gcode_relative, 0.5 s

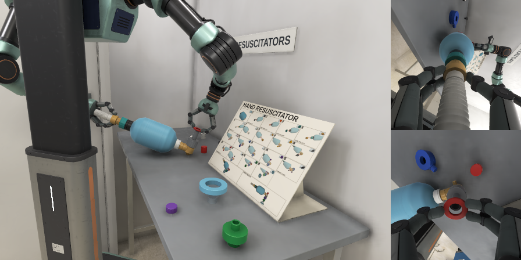R 292 -353 121, -8 37 -93, -5 -93 -36, 33, tips 0 -27 130, 12 22 131, -12 23 130. L 210 26 153, 7 -94 -33, 22 -30 93, 32, tips 0 24 145, 12 -25 146, -12 -24 145. Base. Camera -726 -608 396, 94 24 -25, 26 -96 4

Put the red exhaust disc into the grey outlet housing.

T1 G91 G1 X-0.9 Y1.7 Z-6.1 A0.5 B0.0 C0.0 S17.9
T2 G91 G1 X0.0 Y0.0 Z0.0 A0.0 B0.0 C0.0 S16.9
